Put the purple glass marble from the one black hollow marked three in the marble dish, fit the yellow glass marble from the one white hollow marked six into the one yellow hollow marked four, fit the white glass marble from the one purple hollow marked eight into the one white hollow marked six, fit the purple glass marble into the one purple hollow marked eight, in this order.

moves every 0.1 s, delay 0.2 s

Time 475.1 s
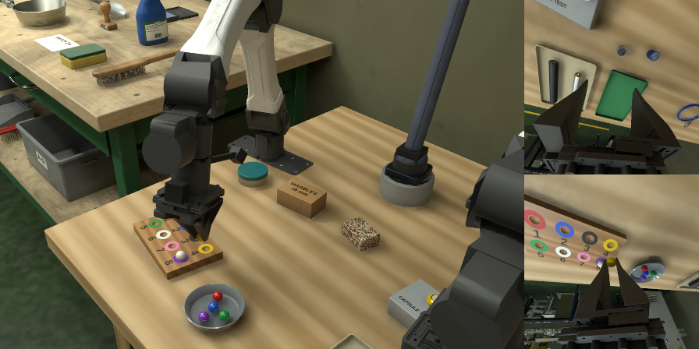C532 R479638425494597476592496461015 L565623352500600502576501435075

R499504500
hold
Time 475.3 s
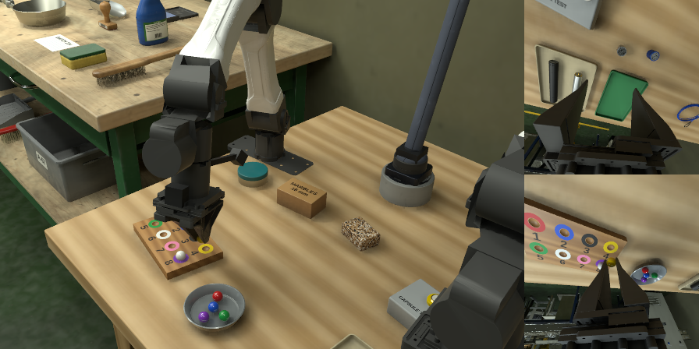C532 R479639425494597477592496461015 L565623352500600502576501435075

R499504500502501500500
R502508502504500498500
R505513505505500496500
R506517506506500495500
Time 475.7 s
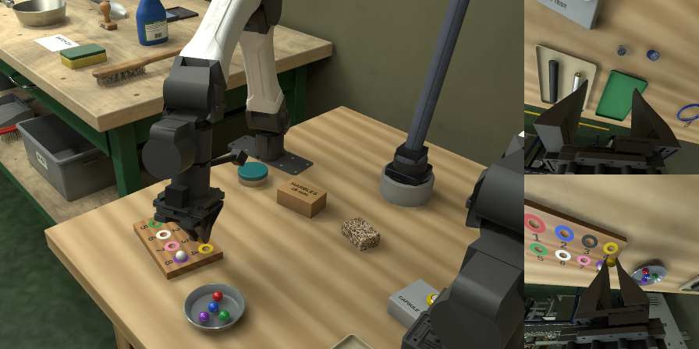C532 R479639425495597477592496461015 L565623352500600502576501435075

R505517506507500495500
R505517505
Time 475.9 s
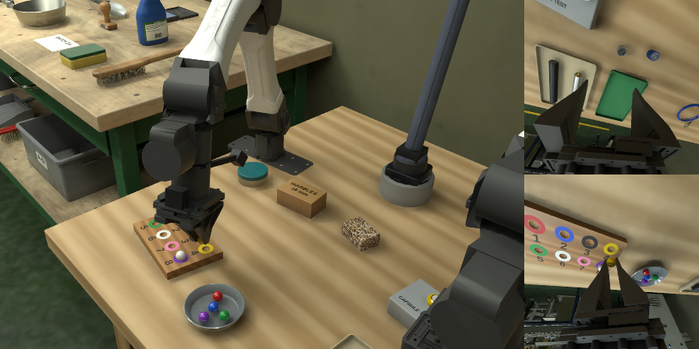C532 R479640426495598479592496461015 L565623352500600502576501435075

R505516505506500496511
R504512503
